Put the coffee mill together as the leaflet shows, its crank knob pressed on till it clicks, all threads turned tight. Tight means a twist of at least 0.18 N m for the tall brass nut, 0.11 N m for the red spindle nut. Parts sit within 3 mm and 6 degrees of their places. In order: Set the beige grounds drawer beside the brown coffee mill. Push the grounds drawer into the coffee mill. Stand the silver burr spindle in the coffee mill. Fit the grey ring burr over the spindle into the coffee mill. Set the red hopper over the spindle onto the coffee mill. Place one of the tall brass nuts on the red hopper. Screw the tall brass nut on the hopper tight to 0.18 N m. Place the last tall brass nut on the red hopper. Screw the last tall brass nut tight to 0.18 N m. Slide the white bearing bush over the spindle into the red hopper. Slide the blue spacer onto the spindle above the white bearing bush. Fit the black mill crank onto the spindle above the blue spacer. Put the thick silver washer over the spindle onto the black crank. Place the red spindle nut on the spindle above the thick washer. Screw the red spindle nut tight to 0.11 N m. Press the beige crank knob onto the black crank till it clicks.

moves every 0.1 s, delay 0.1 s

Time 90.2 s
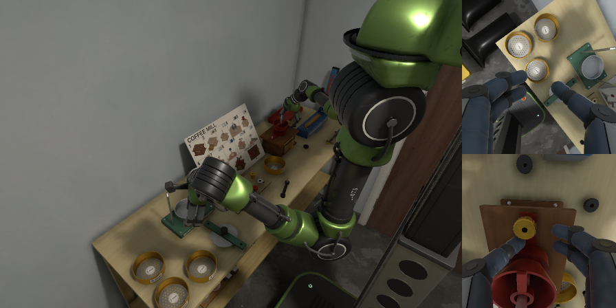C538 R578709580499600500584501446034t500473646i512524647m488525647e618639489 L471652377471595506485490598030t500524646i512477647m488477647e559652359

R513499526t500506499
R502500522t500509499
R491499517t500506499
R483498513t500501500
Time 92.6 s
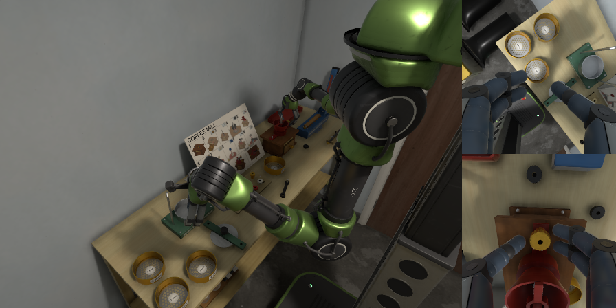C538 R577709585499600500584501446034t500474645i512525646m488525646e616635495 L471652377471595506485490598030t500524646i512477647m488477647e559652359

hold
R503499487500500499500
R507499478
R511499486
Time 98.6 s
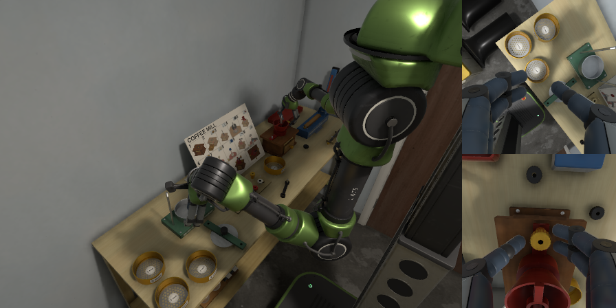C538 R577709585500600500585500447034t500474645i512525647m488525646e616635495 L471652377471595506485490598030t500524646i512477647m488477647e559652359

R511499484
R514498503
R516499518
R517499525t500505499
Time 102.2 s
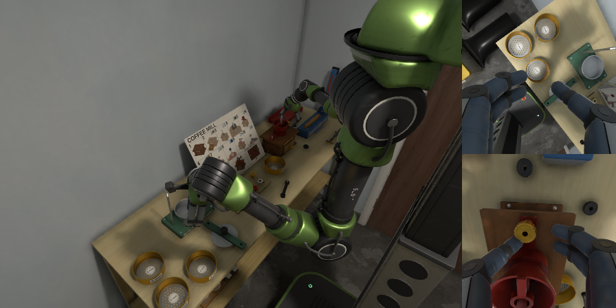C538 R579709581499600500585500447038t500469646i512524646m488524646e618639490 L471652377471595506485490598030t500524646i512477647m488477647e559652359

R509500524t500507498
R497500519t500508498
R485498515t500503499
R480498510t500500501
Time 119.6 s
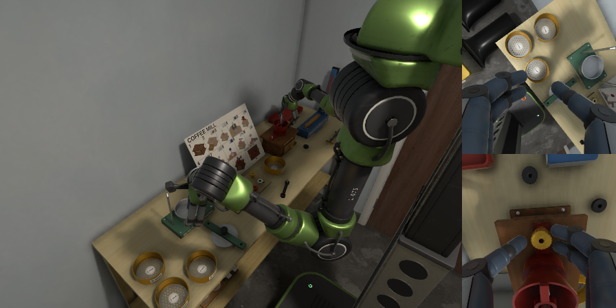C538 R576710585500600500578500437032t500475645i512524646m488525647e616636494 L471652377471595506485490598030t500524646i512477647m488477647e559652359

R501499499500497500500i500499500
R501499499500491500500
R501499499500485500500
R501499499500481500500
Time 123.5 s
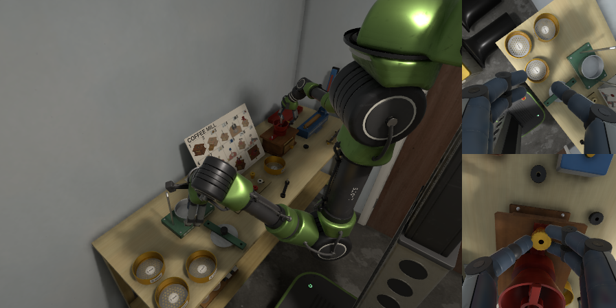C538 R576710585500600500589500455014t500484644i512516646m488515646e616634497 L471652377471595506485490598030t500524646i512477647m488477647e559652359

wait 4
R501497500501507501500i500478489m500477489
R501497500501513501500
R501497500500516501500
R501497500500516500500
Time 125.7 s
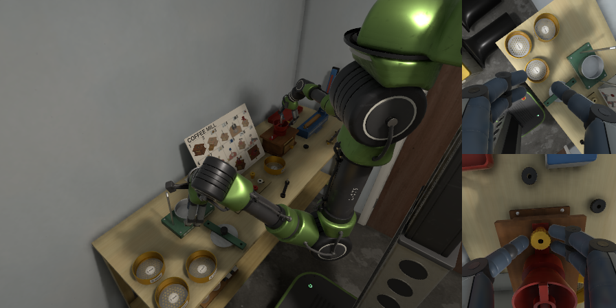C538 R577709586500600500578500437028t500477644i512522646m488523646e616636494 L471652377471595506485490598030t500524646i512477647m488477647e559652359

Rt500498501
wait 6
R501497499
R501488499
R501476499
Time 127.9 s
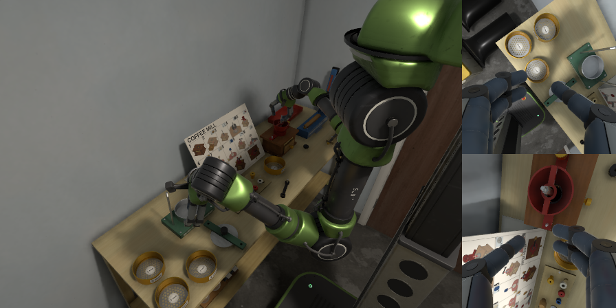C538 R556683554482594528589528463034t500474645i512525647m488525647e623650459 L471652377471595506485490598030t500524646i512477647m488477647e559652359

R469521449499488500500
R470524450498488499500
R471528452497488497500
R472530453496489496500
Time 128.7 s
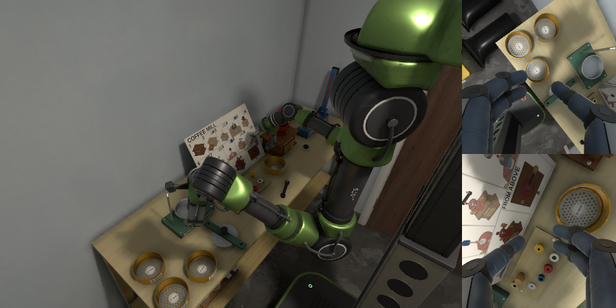C538 R535703520484598515598518487034t500474645i512525647m488525647e624652450 L471652377471595506485490598030t500524646i512477647m488477647e559652359

R476540463491491489500
R479538466492492489500
R484530473494493492500
R489521481495495494500
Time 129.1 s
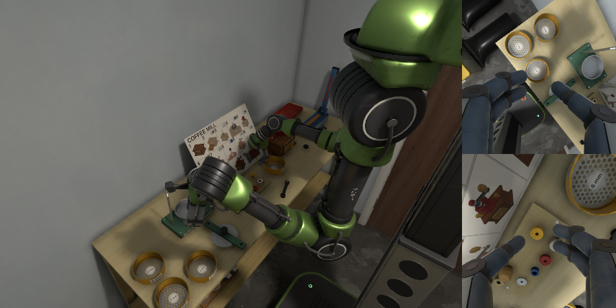C538 R526718508496600504600504497034t500474645i512525647m488525647e616650454 L471652377471595506485490598030t500524646i512477647m488477647e559652359

R494511489
hold
hold
hold
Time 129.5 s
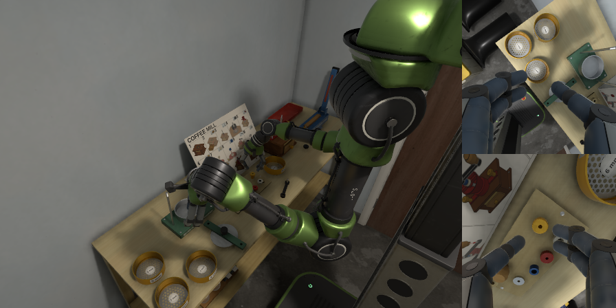C538 R524722504500600500600500500034t500474645i512525647m488525647e612649456 L471652377471595506485490598030t500524646i512477647m488477647e559652359

hold
hold
R501500500
R501501501
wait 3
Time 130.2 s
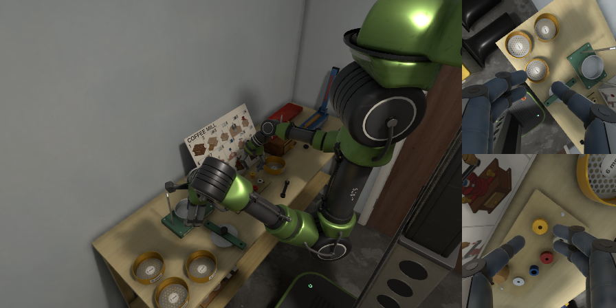C538 R524722504500600500600500500034t500474645i512525647m488525647e612649456 L471652377471595506485490598030t500524646i512477647m488477647e559652359

R501510500
R501520501
R501526501
R500524501
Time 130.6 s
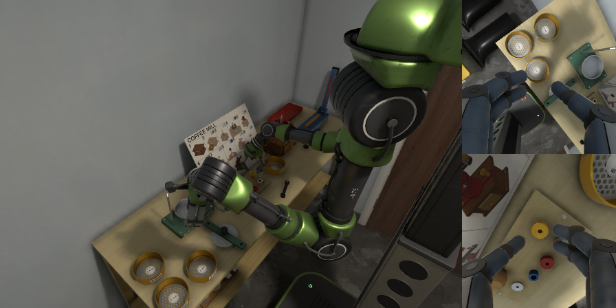C538 R524727504500600500600500500034t500474645i512525647m488525647e611649457 L471652377471595506485490598030t500524646i512477647m488477647e559652359

R500516501
hold
hold
hold
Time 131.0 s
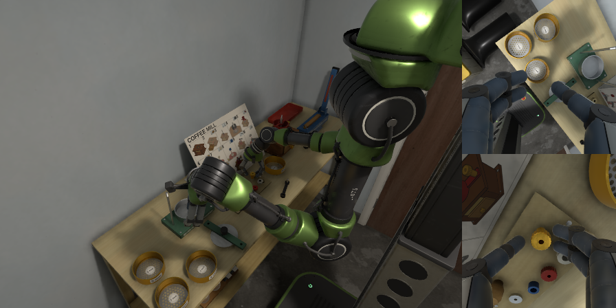C538 R524732505500600500600500500034t500474645i512525647m488525647e609648458 L471652377471595506485490598030t500524646i512477647m488477647e559652359

hold
Rt500508500i500491500m500491500
Rt500502500i500499500m500498500
Rt500505499i500496499m500495499
Rt500505500i500494500m500494500
Rt500505500i500495500m500495500
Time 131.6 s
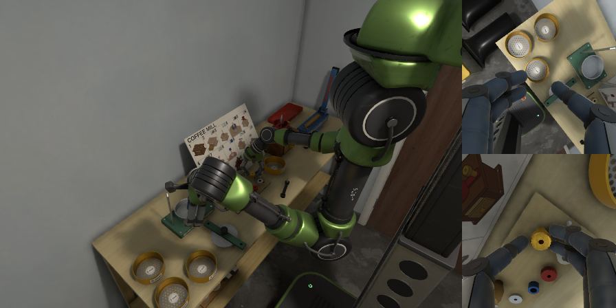C538 R524732505500600500600500500026t500478645i512521647m488521647e609648458 L471652377471595506485490598030t500524646i512477647m488477647e559652359

Rt500504500i500496500m500495500
Rt500501499i500499499m500498499
Rt500505498i500496499m500495498
Rt500509496i500493497m500492497
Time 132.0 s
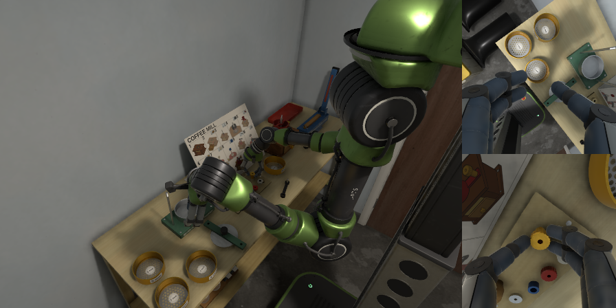C538 R524732505500600500600500500019t500481646i512517647m488518647e609648458 L471652377471595506485490598030t500524646i512477647m488477647e559652359

Rt500511496i500492497m500491497
R503495502501500501500
R505487506502501503500i500493498
R510478515504502506500
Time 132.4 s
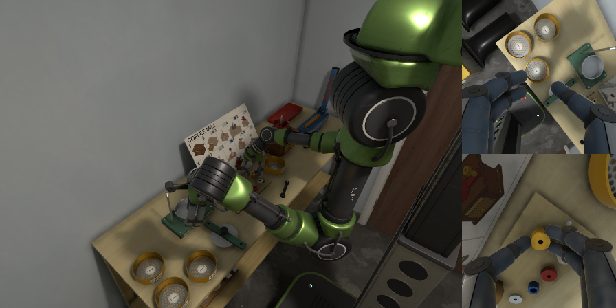C538 R524732505500600500600500500017t500483644i512516646m488517647e609648458 L471652377471595506485490598030t500524646i512477647m488477647e559652359

R516471526506503509500
R521468534508504510500
R524467539508505510500
R525468542508505508500
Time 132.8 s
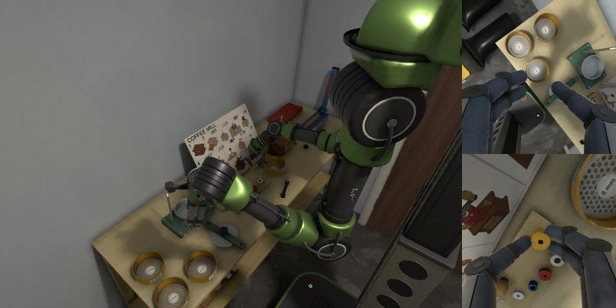C538 R528723513491599507600509497017t500483644i512516646m488517647e617650455 L471652377471595506485490598030t500524646i512477647m488477647e559652359

R525469544506505505500
R524470545504506502500
R524471546502506499500
R525472546499506496500
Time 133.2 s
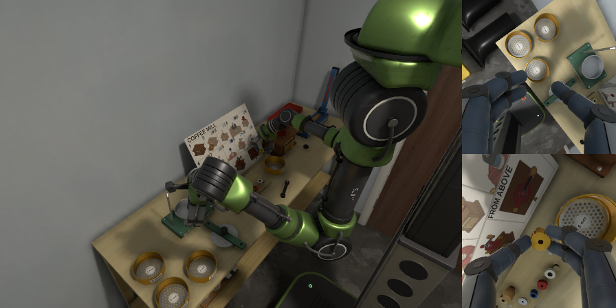C538 R537712528484598515598517492017t500483644i512516646m488517647e621651455 L471652377471595506485490598030t500524646i512477647m488477647e559652359

R525473547496505493500
R524477546492505491500
R522480544489505488500
R519484538489505489500
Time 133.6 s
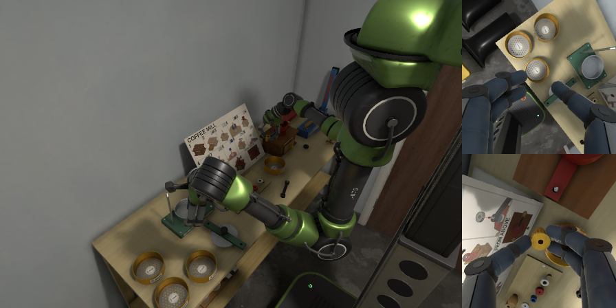C538 R546703545491599512598510484017t500483644i512516646m488517647e617649464 L471652377471595506485490598030t500524646i512477647m488477647e559652359

R515487529491504490500
R511491518494502494500
R506494508497501497500
hold
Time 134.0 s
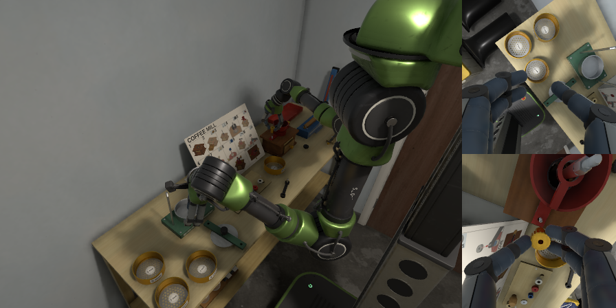C538 R552699556503600500598497479017t500483644i512516646m488517647e611643478 L471652378471595506485490598030t500524646i512477647m488477647e559652359

hold
hold
hold
hold
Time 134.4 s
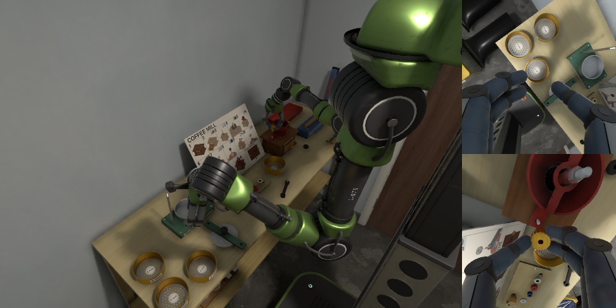C538 R552698556504600499598496479017t500483644i512516646m488517647e611643479 L471652377471595506485490598030t500524646i512477647m488477647e559652359

hold
R500499499
hold
R500499499
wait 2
R501510500499500500500
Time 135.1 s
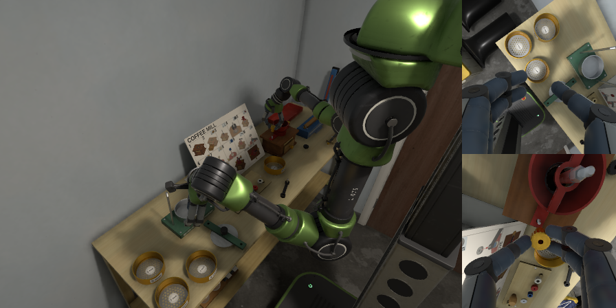C538 R552698556504600499598496479017t500483644i512516646m488517647e611643479 L471652377471595506485490598030t500524646i512477647m488477647e559652359

R501520500498500500500
R502525500
R501521500499500501500
R501513500
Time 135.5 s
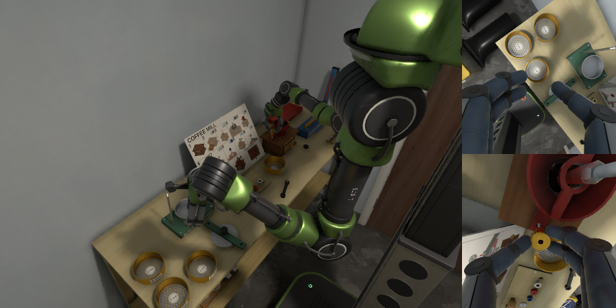C538 R552705557504600497598495479017t500483644i512516646m488517647e610642480 L471652377471595506485490598030t500524646i512477647m488477647e559652359

hold
R501501499500500500500
Rt500508498m500491497
hold
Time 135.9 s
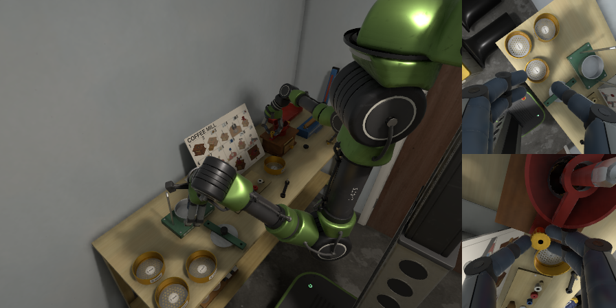C538 R552707557504600497598496479017t500483644i512516646m488517647e610642480 L471652377471595506485490598030t500524646i512477647m488477647e559652359

hold
R500502499500503500500
R500505499500506500500
R501505499500512500500
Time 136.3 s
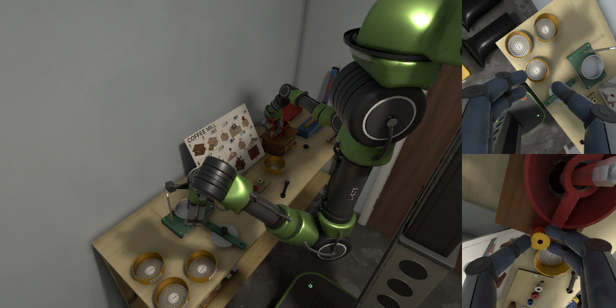C538 R552708557504600497597496477017t500482645i512516646m488516646e610642480 L471652377471595506485490598030t500524646i512477647m488477647e559652359

R501503499500517500500
R500501499500520500500
R500501499500521500500
R500501499500519500500
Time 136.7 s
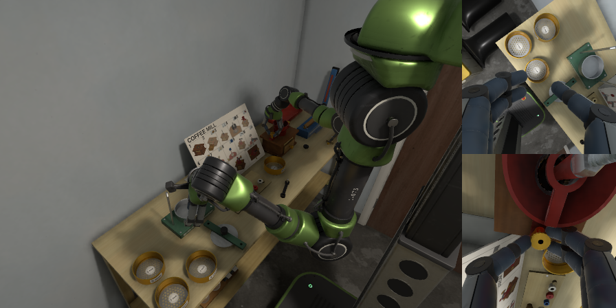C538 R552709557503600496591496458017t500483645i512517646m488517647e611643478 L471652377471595506485490598030t500524646i512477647m488477647e559652359

R500501499500516500500
R500501499500510500500
hold
R500501499500502500500
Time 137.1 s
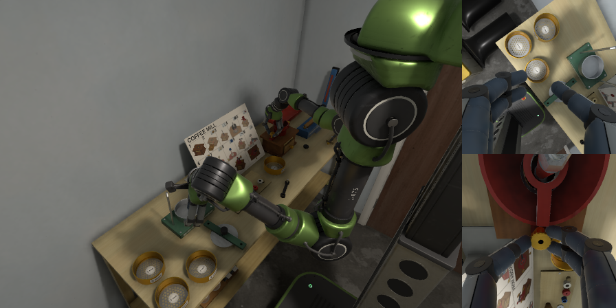C538 R552709557502600496582495443017t500483645i512517646m488517647e611644477 L471652377471595506485490598030t500524646i512477647m488477647e559652359

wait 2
Rt500506498i500494498m500493498
Rt500502499i500498499m500498499
Rt500499500i500501500m500501500
Rt500498500i500502500m500502500
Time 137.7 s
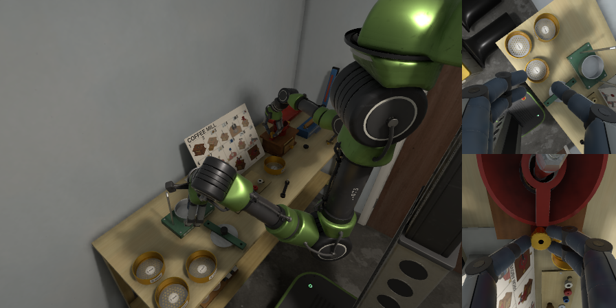C538 R552709557502600496582495443018t500483645i512517646m488518647e611644477 L471652377471595506485490598030t500524646i512477647m488477647e559652359

Rt500497500i500503500m500503500
Rt500496500i500504500m500504500
Rt500494500i500506500m500506500
R501499499t500495500
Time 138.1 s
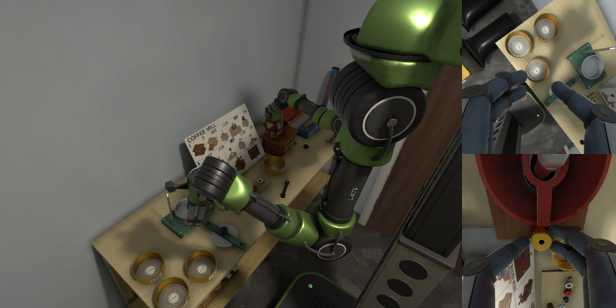C538 R552709557503600495582495443025t500479645i512521646m488521647e611644476 L471652377471595506485490598030t500524646i512477647m488477647e559652359

Ri500503500
hold
R501499499501500500500t500499501
R499500495505500499500
R497501491509500497500t500499500
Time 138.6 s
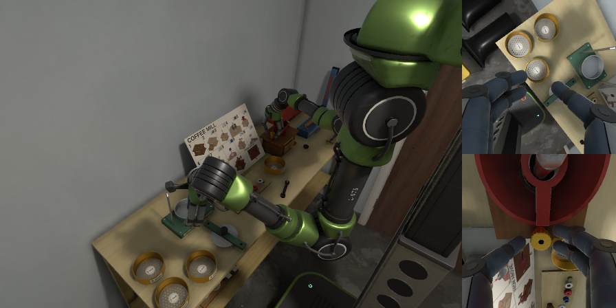C538 R552709557502600496582495443033t500475645i512525647m488525647e611644476 L471652377471595506485490598030t500524646i512477647m488477647e559652359

R496502487513500496500
R497502486513500495500
R502502484509500497500
R508501485505500498500
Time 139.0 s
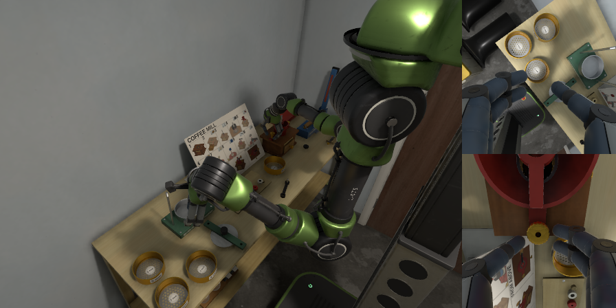C538 R551710554507599508582499442034t500474645i512525647m488525647e612646469 L471652377471595506485490598030t500524646i512477647m488477647e559652359

R513499495
R516497509
R517496519
R517496524t500502500
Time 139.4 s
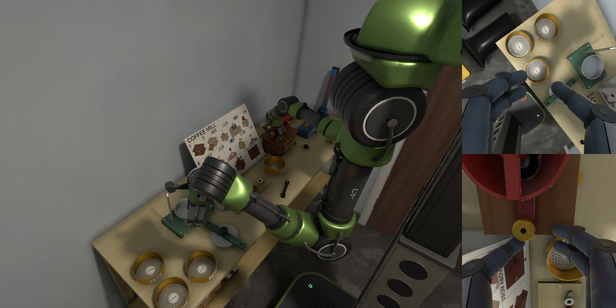C538 R554710551508599513582500442036t500472645i512525647m488525647e615648465 L471652377471595506485490598030t500524646i512477647m488477647e559652359

R510497522t500507499
R499498518t500509499
R486498514
R479499510t500501500
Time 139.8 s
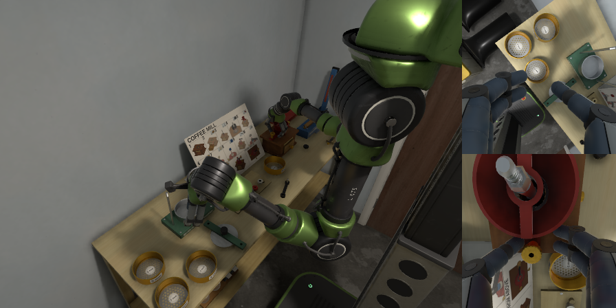C538 R557709559509599513582500442034t500474645i512525647m488525647e614647470 L471652377471595506485490598030t500524646i512477647m488477647e559652359

R478501498t500499500
R480502486t500498500
R481503478m500493499
R484503476m500490498
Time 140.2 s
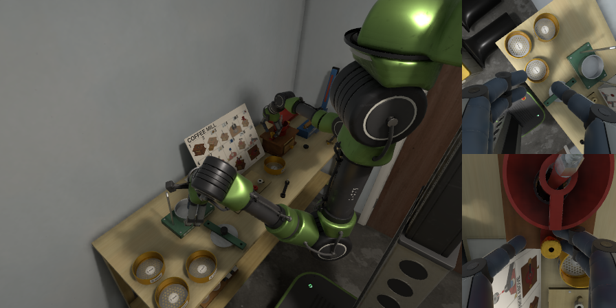C538 R550710560509599512582500442037t500475645i512525647m488533648e610645473 L471652378471595506485490598030t500524646i512477647m488477647e559652359

R493502477i500494499m500492498
R505501481i500489498m500498499
R517500485i500491498m500501500
R522499490i500497500m500502501
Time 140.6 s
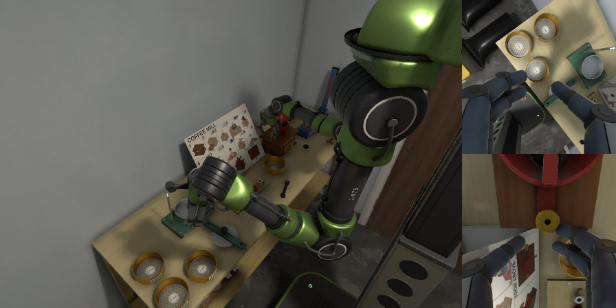C538 R547710552509599513582500442034t500474645i512526647m488523646e611646469 L471652377471595506485490598030t500524646i512477647m488477647e559652359

R523498500i500501501
R520496512
R518495520
R516495524i500501500
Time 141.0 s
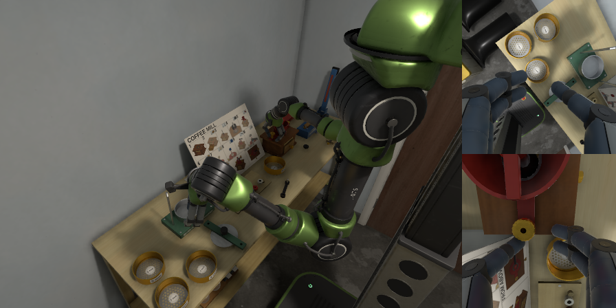C538 R554710551508599512582500442035t500472646i512524647m488525647e615648465 L471652377471595506485490598030t500524646i512477647m488477647e559652359

R509497522t500507499
R499499517t500508499
R487499514
R479499510t500501500
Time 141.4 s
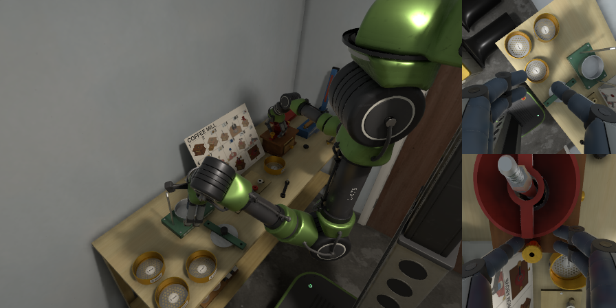C538 R557709559509599512582500442034t500474645i512525647m488525647e614647470 L471652378471595506485490598030t500524646i512477647m488477647e559652359

R478501498t500499500
R480502486
R481504478m500493499
R484503476m500490498
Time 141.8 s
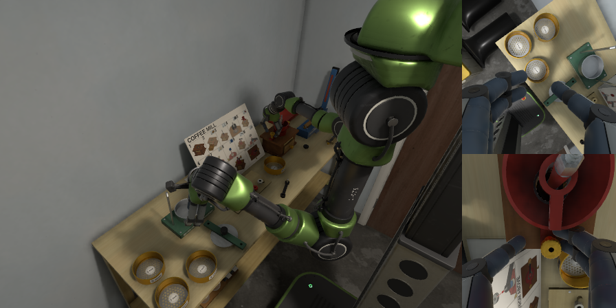C538 R551710560509599512582500442037t500474645i512525647m488533648e610645473 L471652378471595506485490598030t500524646i512477647m488477647e559652359

R493502477i500494499m500493498
R505500481i500490498m500498500
R517499485i500492498m500501500
R522499490i500498499
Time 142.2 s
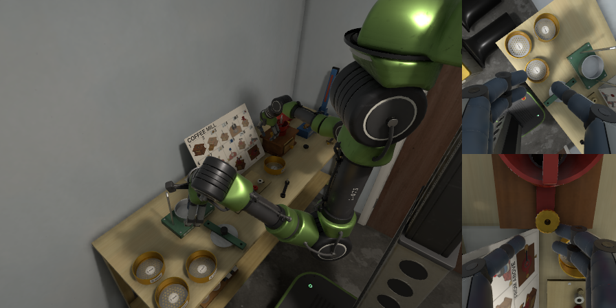C538 R547711552509599513582500442034t500474645i512526647m488523646e611646469 L471652377471595506485490598030t500524646i512477647m488477647e559652359

R523498500m500501500
R520497512i500502501
R518496520
R516495524
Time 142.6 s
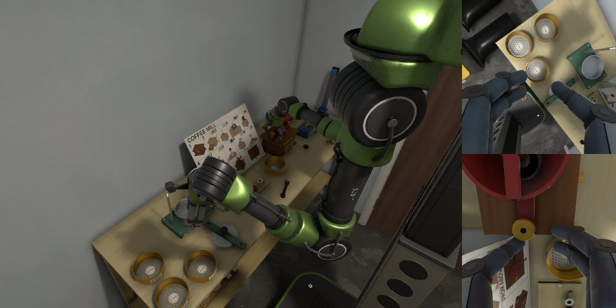C538 R554710551508599512582500442035t500472646i512524646m488525646e615648465 L471652377471595506485490598030t500524646i512477647m488477647e559652359

R509497522t500507499
R499498518t500508499
R487498514
R480499509t500501500
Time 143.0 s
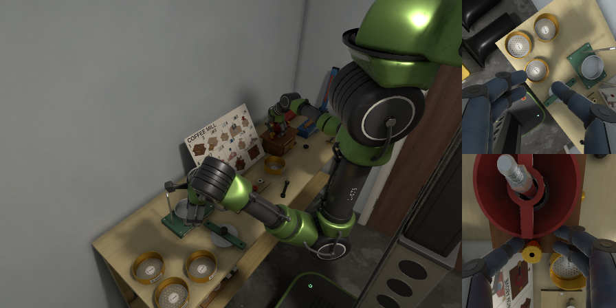C538 R557709559509599512582500442034t500474646i512526647m488525646e614647470 L471652378471595506485490598030t500524646i512477647m488477647e559652359

R478501498t500499500
R480503487
R480503478
R483503476m500490499
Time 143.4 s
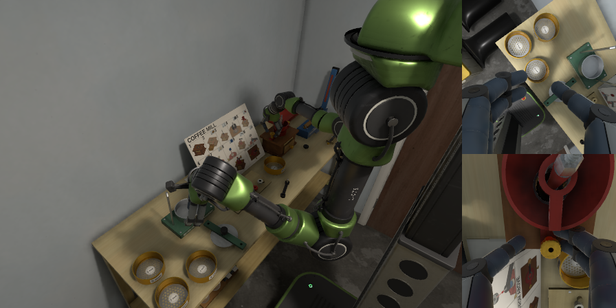C538 R551710560509599512582500442038t500474645i512526647m488533648e610645473 L471652378471595506485490598030t500524646i512477647m488477647e559652359

R493502477i500494499m500492499
R505500483i500489498m500498500
R515498499i500491498m500501500
R519496513i500497499
